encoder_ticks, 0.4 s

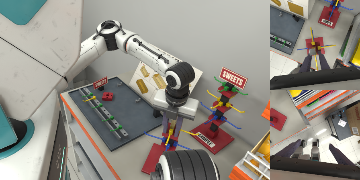R joints 102 40 -78 123 -71 101 -84, 334 -133 276, 0 0 -100, -17 -98 0, 128. L joints 113 40 -106 104 98 -90 118, 472 214 229, 10 15 -98, 84 -54 0, 30. Torso joints 388. Base. Camera 239 -263 763, 16 80 -58, 99 -17 4
3212,2501,1162,3446,1240,3199,1092,128,3334,2505,837,3229,3158,1029,3390,30,388,0,0,2048

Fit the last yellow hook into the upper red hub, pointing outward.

3212,2499,1162,3446,1241,3199,1093,128,3364,2535,854,3273,3166,1002,3370,30,388,0,0,2048
